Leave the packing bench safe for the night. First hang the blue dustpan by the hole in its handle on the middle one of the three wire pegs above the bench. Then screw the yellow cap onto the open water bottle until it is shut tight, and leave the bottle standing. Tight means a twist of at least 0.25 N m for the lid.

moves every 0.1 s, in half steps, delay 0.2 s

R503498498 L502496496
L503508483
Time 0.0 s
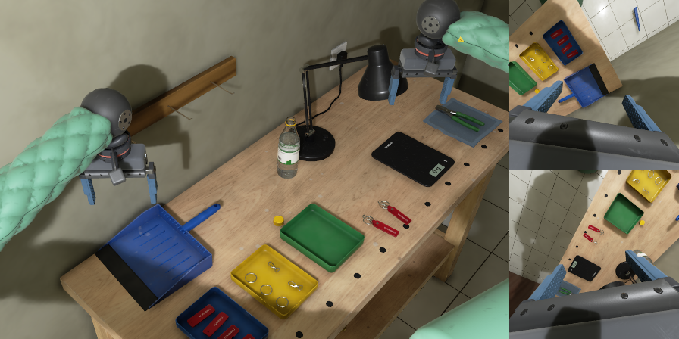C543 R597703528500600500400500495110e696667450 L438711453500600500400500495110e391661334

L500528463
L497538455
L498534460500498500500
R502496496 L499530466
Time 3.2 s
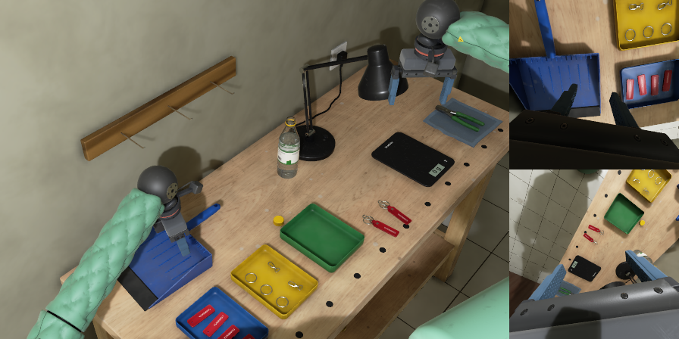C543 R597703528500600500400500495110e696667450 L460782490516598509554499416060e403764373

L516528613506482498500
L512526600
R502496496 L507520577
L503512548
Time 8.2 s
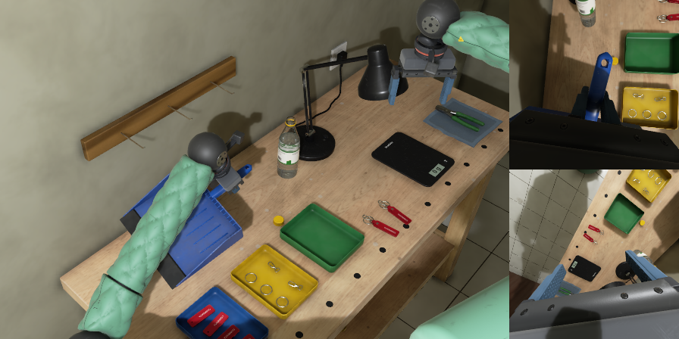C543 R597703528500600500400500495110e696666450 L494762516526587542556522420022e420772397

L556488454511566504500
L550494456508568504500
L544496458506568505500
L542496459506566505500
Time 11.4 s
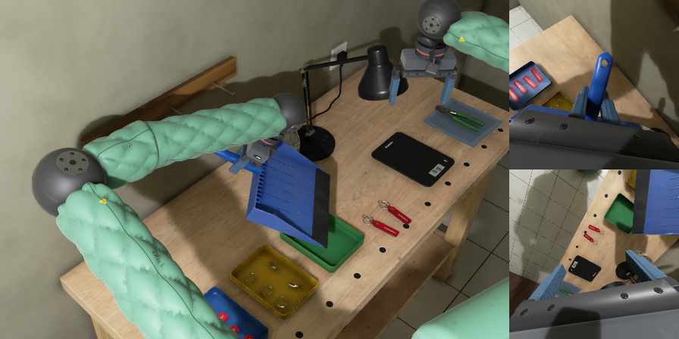C543 R597703528500600500400500495110e696666450 L488739512444580522522489597022e424668417

L459484542518540549500
L456490548514536549500
L460504544509530546500e502526513
L482526526506520528500e500548520
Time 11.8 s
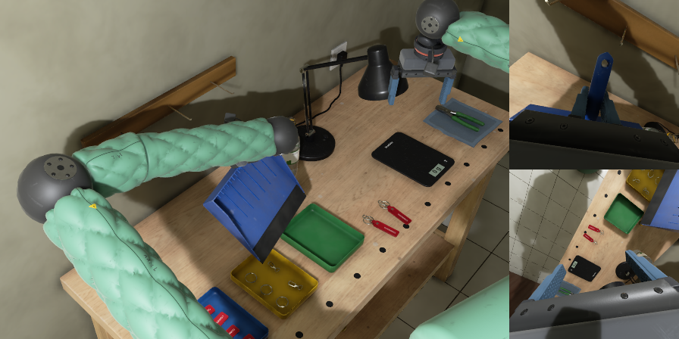C543 R597703528500600500400500495110e696666450 L478736523433554552556491582022e423667415

L499538508501510512500
L504522499500504503500
hold
hold
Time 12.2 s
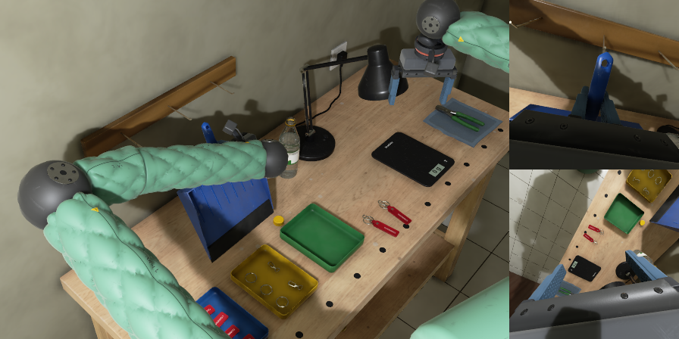C543 R597703529500600500400500495110e696666450 L474741528432539562568500574022e422673416

L504494495
hold
hold
hold
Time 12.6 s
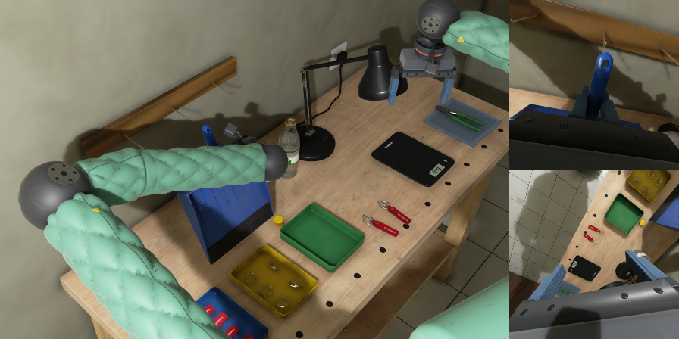C543 R597703528500600500400500495110e696666450 L474741528432539563568500573022e421673416

hold
hold
L505496496
hold
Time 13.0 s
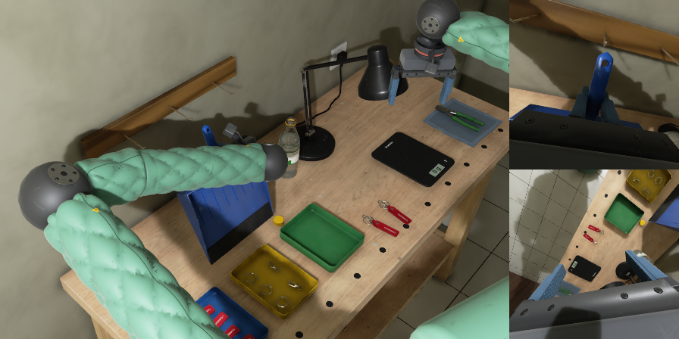C543 R597703529500600500400500495110e696666450 L474742528432539562568500574022e421673416

hold
hold
L494486505499500498500
L487476512498500497500
L483474515496500495500
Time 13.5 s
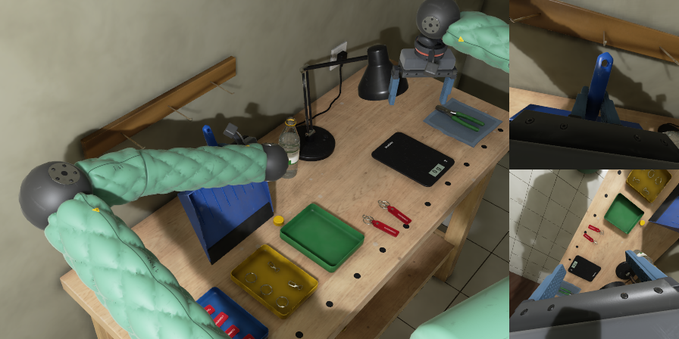C543 R597703528500600500400500495110e696666450 L474741528432539562568500574022e421673416

L482478516
L483486517499500498500
L485494516
L487500512
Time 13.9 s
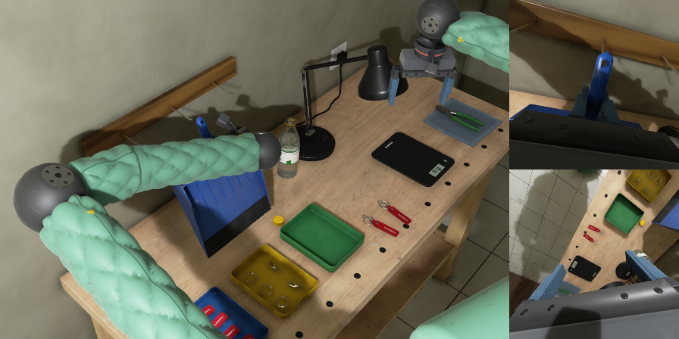C543 R597703528500600500400500495110e696666450 L469737532433542562568500574022e420672414

L490504510501500502500
L492504509504500502500
L490504507504500502500
L492504506502500503500
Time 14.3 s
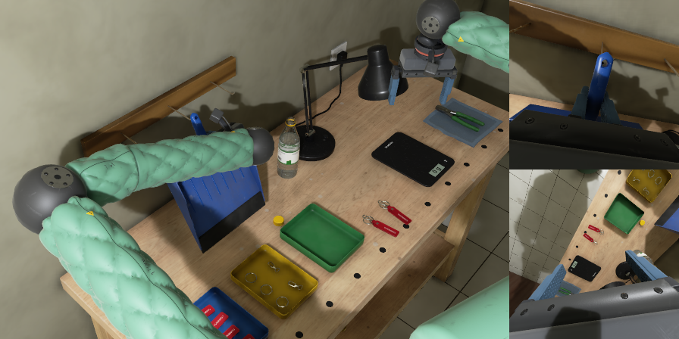C543 R597703529500600500400500495110e696666450 L466738535433541562568500574022e420673414

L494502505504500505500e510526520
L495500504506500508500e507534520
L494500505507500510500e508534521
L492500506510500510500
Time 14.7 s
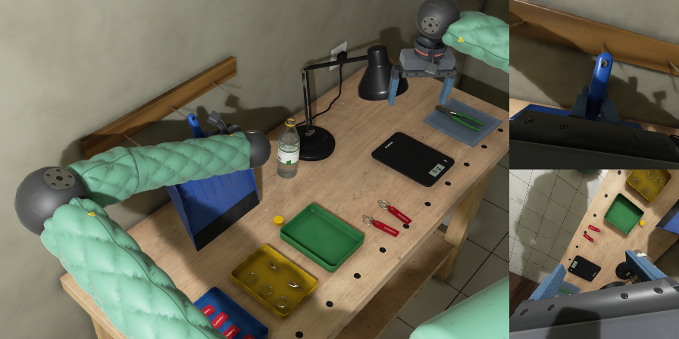C543 R597703528500600500400500495110e696666450 L464740537432537563567499574022e419677415

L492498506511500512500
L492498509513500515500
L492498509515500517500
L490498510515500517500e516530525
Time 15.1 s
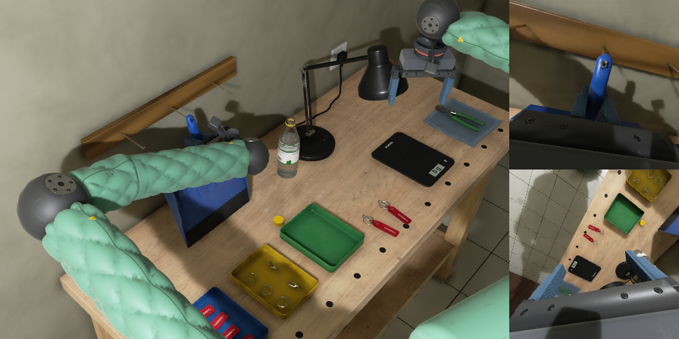C543 R597703528500600500400500495110e696666450 L462741539429527565567499574022e419680416

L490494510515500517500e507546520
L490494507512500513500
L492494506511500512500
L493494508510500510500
